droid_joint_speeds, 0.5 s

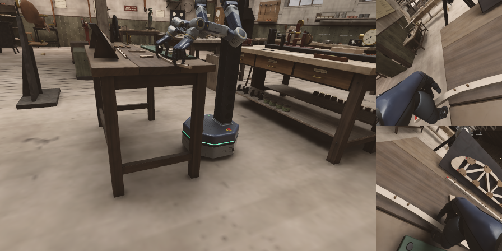R joints -69 51 50 57 -59 -64 40, 529 140 876, 0 0 -100, 99 -12 0, 17, tips 15 25 124, 15 69 125, 6 44 74, -10 40 66, -21 39 59. L joints 73 42 -67 82 30 -63 14, 527 445 876, 0 0 -100, -95 -32 0, 21, tips 15 -21 124, 15 -71 125, 6 -43 74, -10 -40 66, -22 -39 59. Torso joints 629. Base. Camera 1023 1653 1067, -39 -83 -40, -91 41 5

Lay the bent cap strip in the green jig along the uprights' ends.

[0.00, 0.00, 0.00, 0.00, 0.00, 0.00, 0.00, 0.93, 0.000, 0.013, 0.000, -0.001, -0.015, 0.000, 0.000, 0.000, 0.000, 0.000, 0.000, 0.000, 0.000, 0.000, 0.000, 0.00, 0.00, 0.00, 0.00, 0.00, 0.00, 0.00, 0.88, -0.001, -0.016, 0.000, 0.000, 0.010, 0.001, 0.000, 0.000, 0.001, 0.000, 0.000, 0.000, 0.000, 0.000, 0.000, 0.000, 0.000, 0.000, 0.000]
